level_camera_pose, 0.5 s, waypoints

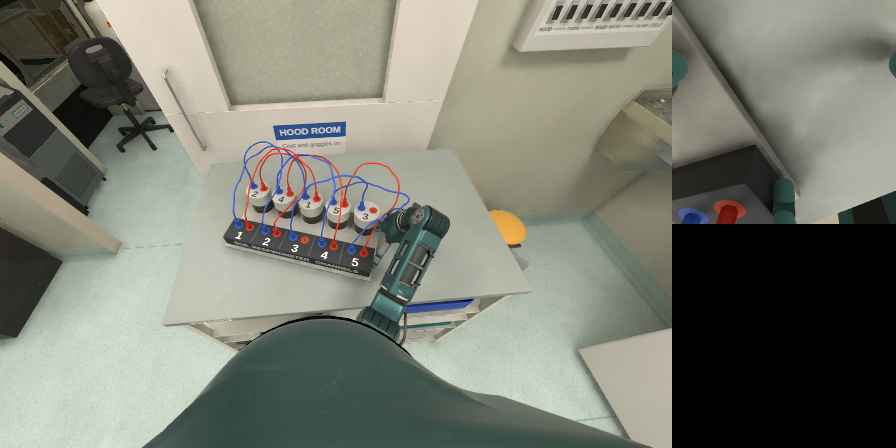R 160 676 392, -9 100 2, 34 5 -94, 137, tips 0 -76 154, 70 40 153, -64 37 155. Base. Head -8 54. Camera 1570, 0 81 58, 100 0 0
R540669348491600502534505406137t500500500i500500500m500500500 B500500500 E500500

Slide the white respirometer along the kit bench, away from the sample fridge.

R535667350489599502533506406148t500486496m485509493
